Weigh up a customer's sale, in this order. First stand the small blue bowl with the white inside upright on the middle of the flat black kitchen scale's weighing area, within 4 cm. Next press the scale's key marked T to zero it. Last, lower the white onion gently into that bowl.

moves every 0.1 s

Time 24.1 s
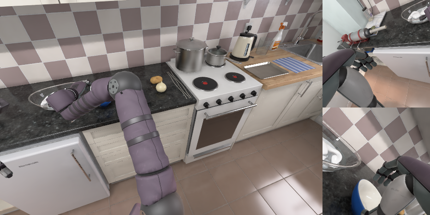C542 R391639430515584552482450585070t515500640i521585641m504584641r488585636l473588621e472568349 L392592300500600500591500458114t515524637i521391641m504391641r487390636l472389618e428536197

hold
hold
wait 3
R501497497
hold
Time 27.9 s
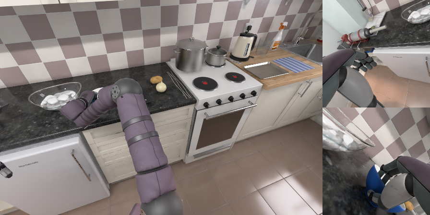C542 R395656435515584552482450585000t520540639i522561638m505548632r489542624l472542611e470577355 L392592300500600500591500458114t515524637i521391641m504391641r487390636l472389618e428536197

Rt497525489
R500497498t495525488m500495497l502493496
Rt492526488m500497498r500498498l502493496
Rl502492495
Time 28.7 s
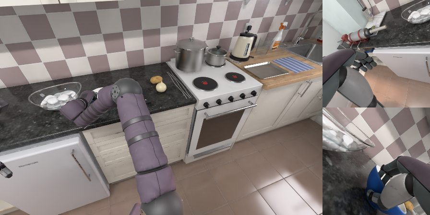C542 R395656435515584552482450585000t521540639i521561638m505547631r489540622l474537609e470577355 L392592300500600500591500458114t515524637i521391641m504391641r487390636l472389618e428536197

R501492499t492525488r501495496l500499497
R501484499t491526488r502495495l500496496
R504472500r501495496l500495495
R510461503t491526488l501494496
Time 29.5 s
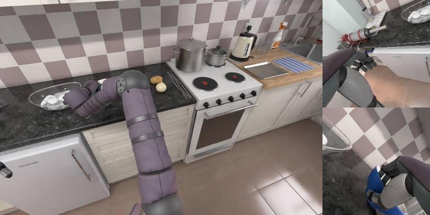C542 R405642440517583552483450585000t521540639i521561638m505546631r491539621l475536608e478568352 L392592300500600500591500458114t515524637i521391641m504391641r487390636l472389618e428536197

R559497529502505498500t491526488l499502502
R559498529501505498500
R557499527501504498500l500499499
R554500525501504498500
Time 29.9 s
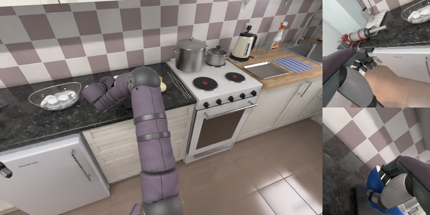C542 R425642451522583552487450585000t521540639i521561638m505546631r491539621l474537610e487565351 L392592300500600500591500458114t515524637i521391641m504391641r487390636l472389618e427536197

R543504520502503498500
R529510514
R515511507501501499500
hold
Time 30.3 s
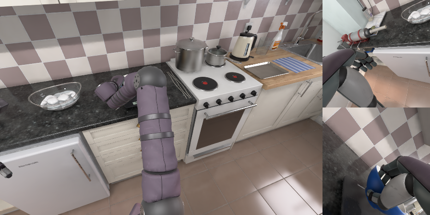C542 R437645457524582552489449585000t521540639i521561638m505546631r491539621l474537609e490565352 L392592300500600500591500458114t515524637i521391641m504391641r487390636l472389618e427536197

hold
R501498498
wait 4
R500498498
hold
hold
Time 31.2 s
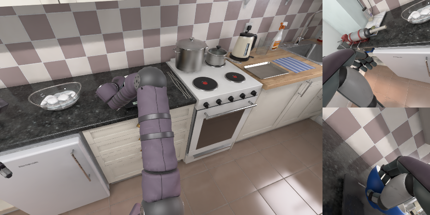C542 R438646457524582552489449585000t521540639i521561638m505546631r491539621l474537609e490566353 L392592300500600500591500458114t515524637i521391641m504391641r487390636l472389618e427536197

R502505496499500499500
R504511495497500498500e502506504
R505515494496500498500
R504513495497500498500
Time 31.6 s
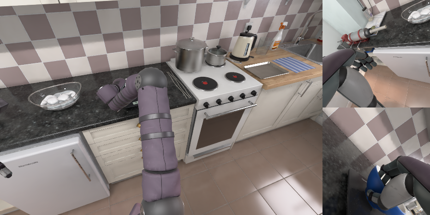C542 R439650456526583549488453587000t521540639i521561638m505546631r491539621l474537609e491567354 L392591300500600500591500458114t515524637i521391641m504391641r487390636l472389618e427536197

R502510496
R501508497
hold
R501502499
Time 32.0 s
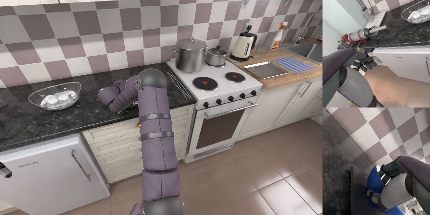C542 R439653455526584548488453587000t521540639i521561638m505546631r491539621l474537609e491568355 L392591300500600500591500458114t515524637i521391641m504391641r487390636l472389618e427536197

hold
hold
R500502499499500500500t498519493i500489496m500497499r499496497
Rt499507498i500496499m500499500r500499499
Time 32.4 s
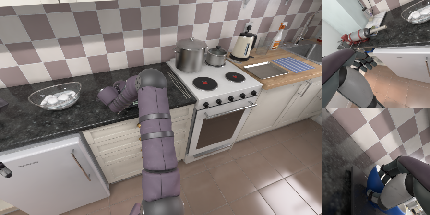C542 R439653456526584548488453588000t521540639i521561638m505546631r490539621l474537609e490568355 L391591301500600500591500458114t515524637i521391641m504391641r487390636l472389618e427536197

R500502498t500499500i500501500m500501500r501501500l500501500
R499500497t499497500i500503500m500503500r501503501l499503500
R498492496500500500500t499495500i500505500m500505500r501505501l499505501
R496481494t496472500i500520501m500517505r502525508l497524508
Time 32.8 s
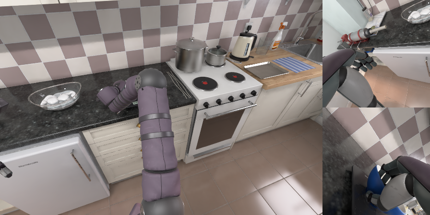C542 R439653455526584548488454588005t521537639i521565638m505549631r491542622l473540609e490568355 L391591301500600500591500458114t515524637i521391641m504391641r487390636l472389618e427536197

R493466491t495466500i500528502m500524507r501532509l496532510
R494456488t495474500i500525501m499518506r498528511l499526508
R502459484498502502500i500507501m499513504r497512505l501520504
R513470481496504505500i500494500m499508502r498507503l503513502
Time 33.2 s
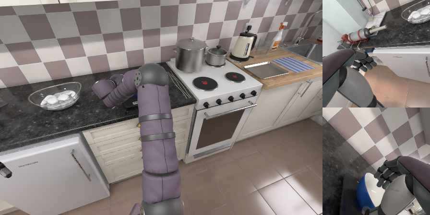C542 R437640451526585547489454588063t516505640i521591640m505575639r490574634l471576620e491561350 L392591300500600500591500458114t515524637i521391641m504391641r487390636l472389618e427536197

R530485476492508509500i500489501m499506502r497506502
R544497472489510512500i500491500l501504500
R553503468487512514500l500502500
R557506467487513515500
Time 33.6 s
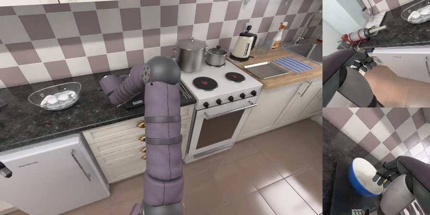C542 R451639441518593533506465594060t515505639i521580640m504579641r487580636l472582621e499552341 L392591300500600500591500458114t515524637i521391641m504391641r487390636l472389618e427536197

R556507467487513514500
R553507469488512513500
R543505474490509511500
R532503480493507508500
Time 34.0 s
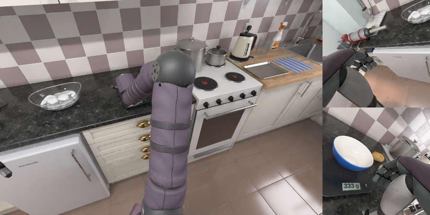C542 R467642431506598519522480595060t515505639i521580640m504579641r487580636l472583621e505544330 L391591301500600500591500458114t515524637i521391641m504391641r487390636l472389618e427536197

R519501488496504505500
hold
hold
hold
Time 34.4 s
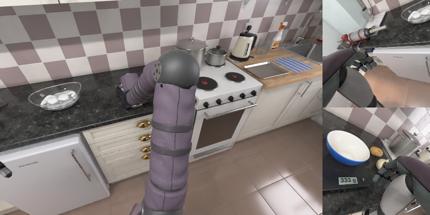C542 R471642429504599517525483595060t515505639i521580640m504579641r487580636l472583621e507542327 L391591301500600500591500458114t515524637i521391641m504391641r487390636l472389618e427536197

hold
Rt509507500i500510500m500491500r500491500l500493500
Rt514524500i499514500m499494502r497494503l498489500
Rt512526498i499514500m500487496r498487497l497488500
Rt507529494i500512499m501487495r500487496l498488499
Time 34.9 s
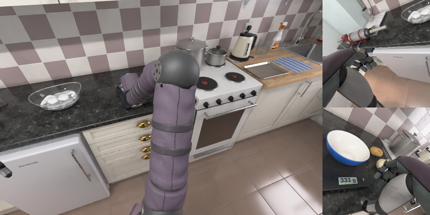C542 R471642429504599517525483595048t526519640i521591641m503573642r486573638l471574621e507542327 L391591301500600500591500458114t515524637i521391641m504391641r487390636l472389618e427536197

Rt503528491i500509500m501487495r502487496l498488498
Rt502527489i500507500m501488494r502488495l499488498
Rt501525487i500505501m501488494r502488495l500489497
Rt501519487i500505500m500489493r502488494l500489496
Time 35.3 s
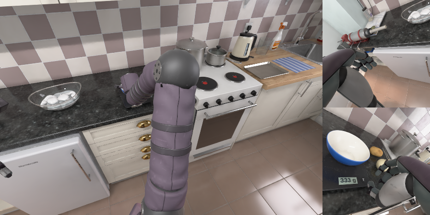C542 R471642429504599517525483595006t531558627i521603641m505553632r488554630l469557618e507542327 L391591301500600500591500458114t515524637i521391641m504391641r487390636l472389618e427536197

Ri500505500m500489493r501489493l501489496
Ri500504500m500490492r501489493l502490495
Rt500501499i500503500m500490492r501490493l503491495
Rm500491491r502491492l503491494
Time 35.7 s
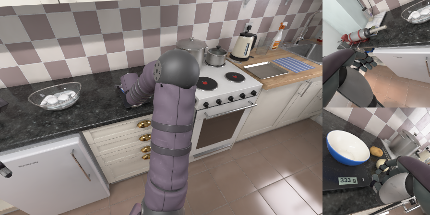C542 R471642429504599517525483595000t532569618i521609641m505540623r489540621l471544612e507542327 L391591301500600500591500458114t515524637i521391641m504391641r487390636l472389618e427536197

Rm500491491r502491492l503492494
Rt500500501m499492491r502492491l503492494
R499504500m501493491r502492491l503492493
R498512503t500499502m501493490r501493491l503493493
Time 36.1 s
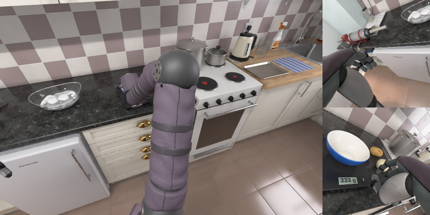C542 R471642429504599517525483595000t532569619i521609641m504529611r492529610l475533604e507543327 L391591301500600500591500458114t515524637i521391641m504391641r487390636l472389618e427536197

R496525507m501494490r500493491l503493493
R495536510500500499500m500494490r500494490l503494492
R495540508t500500499m500495490r500494490l502494492
R497535504t500501498m500496490r501495490l502495492
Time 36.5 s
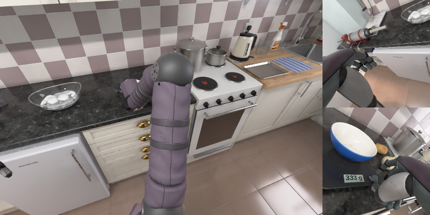C542 R469653432505599516525483595000t531568620i521609641m505521598r492520597l478525594e505548336 L391591301500600500591500458114t515524637i521391641m504391641r487390636l472389618e427536197

R500526501m500496490r501496490l502495492
R501520499t500501498m500498492r501496490l502496491
R501514498m500500494r500497491l502496491
R500507498m500502496r500499493l501498493
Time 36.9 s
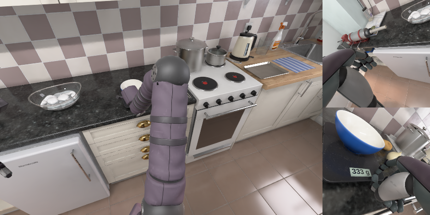C542 R469661433505598517525483595000t531569618i521610640m506518586r493515585l481519583e504552340 L391591300500600500591500458114t515524637i521391641m504391641r487390636l472389618e427536197

R500499498t500501499i501499500m500502496r500501495l501499494
R500492499i501498501m500502496r500502496l500500496
R501479498i502497501m500502496r500502496l500501496
R501464496i501496501m500502496r500502496l500501497
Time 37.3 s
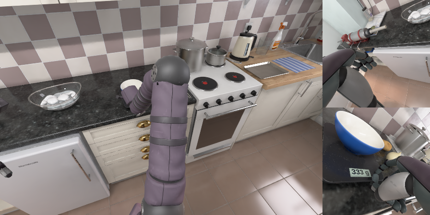C542 R469660433505598517525483595000t531570617i522609641m506521581r493517578l481518576e505551339 L391591301500600500591500458114t515524637i521391641m504391641r487390636l472389618e427536197

R502453494i500499500m500502496r500502496l500501497
R503450493i499501500m500502497r500502496l500501497
R503455493m500503497r499502497l500501497
R502463494i499502500m500503497r499502497l500501497
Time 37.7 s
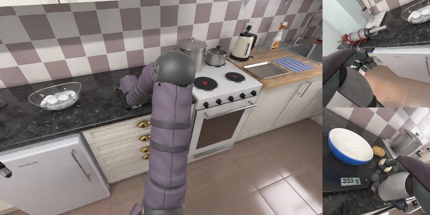C542 R469644431505598517525483595000t531570617i521609641m506524577r493519573l481520572e506544330 L391591300500600500591500458114t515524637i521391641m504391641r487390636l472389618e427536197

R502475495m500503497r499503497l499501497
Rm500503497r500503497l499502497
Rm500503497r500503497l499502497
Rm500502497r500503497l500502497
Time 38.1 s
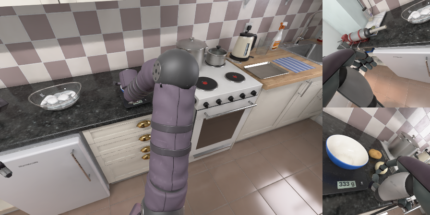C542 R470638431505599516525483595000t531570617i521610641m506528573r492523569l480522568e506542327 L391591301500600500591500458114t515524637i521391641m504391641r487390636l472389618e427536197

Rr499503497l500502497
Rr499503497l500502497
R501498500500501500500t494474516i500468500m500501523r499501520l497503518
R504498507500502500500t487429523i500480499m499536562r497532561l492538553
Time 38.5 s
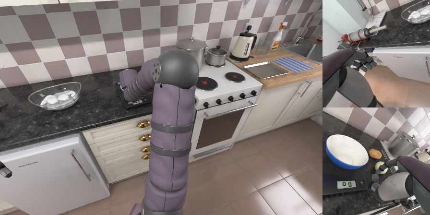C542 R470638430505599516525483595000t531569617i521609641m506529571r491526566l480524565e506542326 L391591301500600500591500458114t515524637i521391641m504391641r487390636l472389618e427536197

R508498516500504500500t486428522i500500499m498566564r495568567l492566555
R516497530501507500500t489439506i500519499m499571541r497578543l494572533
R521496543501509500500t495468497m500538510l500550502e498517527
R526495552502511500500t498484496m500518501l501523495e497523534
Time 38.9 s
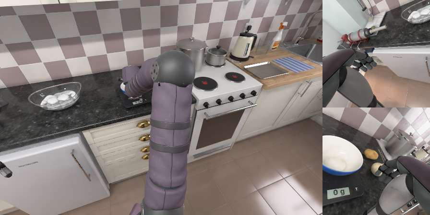C542 R474638440506598516531483593101t516485641i521604641m504598641r488601637l471599623e505545332 L391591301500600500591500458114t515524637i521391641m504391641r487390636l472389618e427536197

R528495557502512500500m500508500r500505499e496528537
R529495559502513500500e494532539
R528495559502513499500e492537540
R528495557502513499500
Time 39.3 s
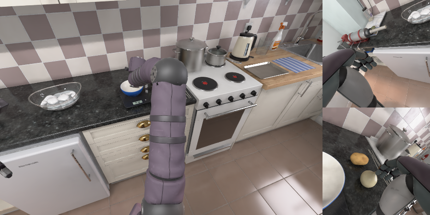C542 R483637460508598516545482588111t515479639i521605641m504605641r488606636l472608620e503556345 L391592300500600500591500458114t515524637i521391641m504391641r487390636l472389618e427536197

R526496554502512499500
R521496544502509499500
R516496532502507499500
R509497518
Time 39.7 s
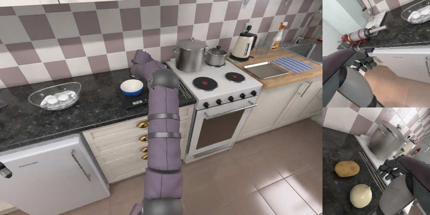C542 R491636476511598516555481581111t515479638i521605641m504606641r488606636l472608620e500569356 L391592300500600500591500458114t515524637i521391641m504391641r487390636l472389618e427536196

hold
R501498501
R501498499501500500500
hold
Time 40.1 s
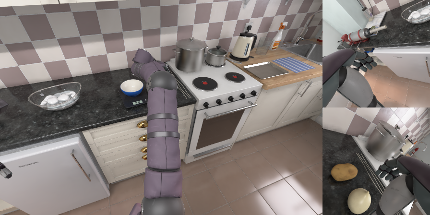C542 R492636479512598517556480580111t515479638i521605641m504606641r488606636l472608620e499572358 L391592300500600500591500458114t515524637i521391641m504391641r487390636l472389618e427536197

hold
R501506500t500515501i500488500m500488500r500488500l500486501
R502515502
R504529504t500512500i500488500m500488500r500488500l500488500
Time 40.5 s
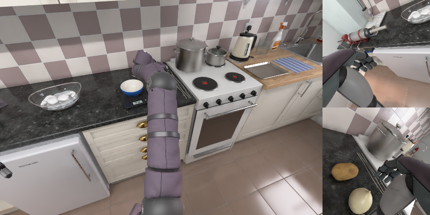C542 R492639479512598517556479580087t515493640i521594641m504595641r488595636l472594621e499573358 L391592300500600500591500458114t515524637i521391641m504391641r487390636l472389618e427536197

R505538507t500504500
R505540507i500499500m499500500r500496500
R505538507501500500500t500507501i500497500m500499500
R504530505t500501500i501500500e502519509
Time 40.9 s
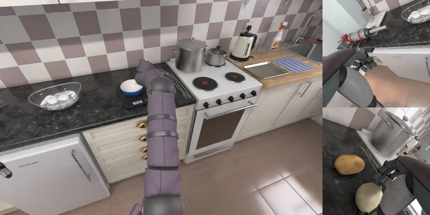C542 R494653482512598517556479580078t515498640i521590641m504592641r488590636l472593621e498579362 L391592300500600500591500458114t515524637i521391641m504391641r487390636l472389618e427536197

R504523503t500505500i500497500m500498500
R503514501t500496500i500499500m500498500
Rt500497500
hold
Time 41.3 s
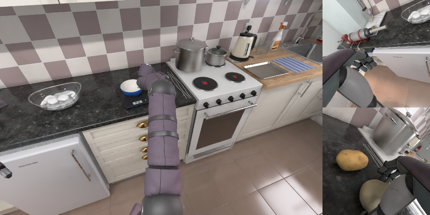C542 R494658483512598517556479580079t515496640i521589641m504590641r488590636l472593621e499583363 L391592300500600500591500458114t515524637i521391641m504391641r487390636l472389618e427536197

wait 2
Rt500510500i500488500m500488500r500488500l500489500
hold
Rt500510500i500488500m500488500r500488500l500489500
Rt500503500i500498499m500499499r500496500l500496500
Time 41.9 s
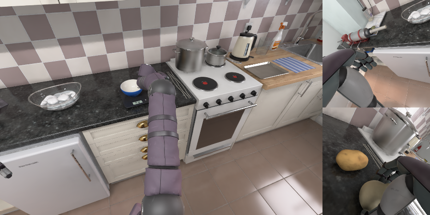C542 R494658483512598518556479580067t515499640i521580641m504582641r488579636l472581621e499583363 L391592300500600500591500458114t515524637i521391641m504391641r487390636l472389618e427536197

Rt500517500i500494499m500497499
Rt501530498i499488498m500494498r500497500
R500493498t501533497i499485497m500492498r500496499
R500484499t501534495i499481496m500488497l500497500
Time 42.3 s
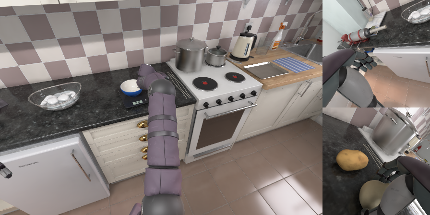C542 R494657483512598517556479580064t516502640i521580641m504582641r487579636l472580621e499583363 L391592300500600500591500458114t515524637i521391641m504391641r487390636l472389618e427536197

R500468499m501487497l500496500
R500451499
R495439497
R486434494
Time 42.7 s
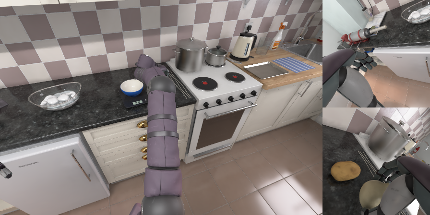C542 R493642483512598518556479580063t517503640i521580640m504582641r487579636l472576621e498578361 L391592300500600500591500458114t515524637i521391641m504391641r487390636l472389618e427536196

R470442489
R455456484499500500500t499532495r501495499
R443473480498500501500e480495496
R436487479
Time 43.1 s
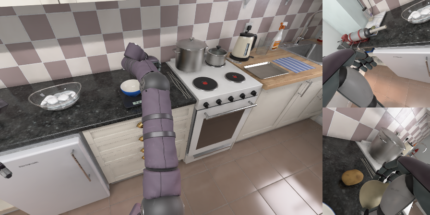C542 R481629479511598517556480580063t517503640i521580640m504582641r487579636l472576621e493573358 L391592300500600500591500458114t515524637i521391641m504391641r487390636l472389618e427536197

R434494478498500501500
R432497478
R436503478t498532495
R443512480499499501500
